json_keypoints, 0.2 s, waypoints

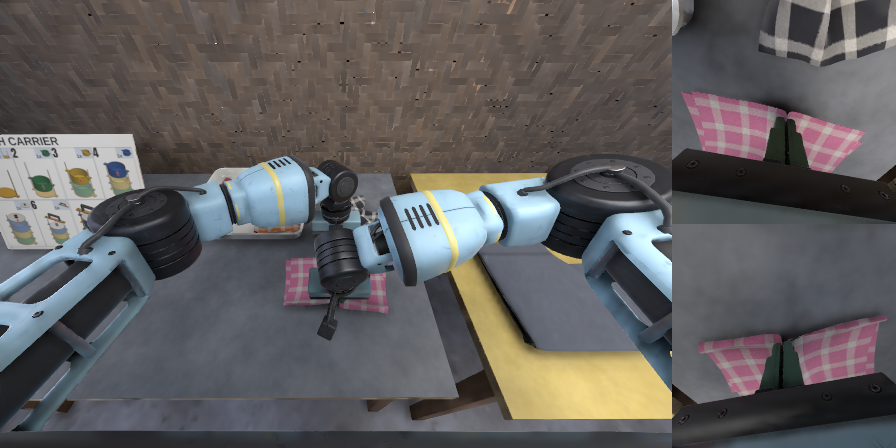R 428 -6 832, 20 0 -98, 0 100 0, 2. L 550 0 832, -15 0 -99, 1 -100 0, 2. Base. Head 0 46. Camera 197 0 1306, 70 0 -72, 0 -100 0
{"right": {"points": [404.8, -6.1, 950.0, 428.2, -17.4, 832.4, 428.3, 4.6, 832.3]}, "left": {"points": [568.6, 0.7, 951.1, 550.2, -10.7, 832.5, 550.1, 11.2, 832.5]}, "base": [0.0, 0.0, 0.000], "head": [0.001, 0.799]}

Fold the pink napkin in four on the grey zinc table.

{"right": {"points": [405.0, -6.1, 960.1, 428.2, -16.4, 842.4, 428.3, 3.6, 842.3]}, "left": {"points": [568.9, 0.6, 961.0, 550.2, -9.8, 842.5, 550.1, 10.2, 842.5]}}
